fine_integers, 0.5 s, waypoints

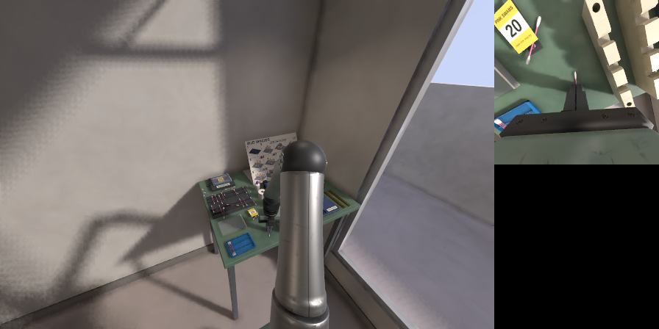R 449 -202 12, 0 0 -100, -40 -92 0, 1. Base. Camera 14 113 719, 77 -35 -53, -41 -91 0
44923,-20206,1200,-30762,6361,-10,71,0,0,0

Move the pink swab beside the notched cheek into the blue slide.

45076,-15421,4665,-31107,4337,-20,42,-25,0,0
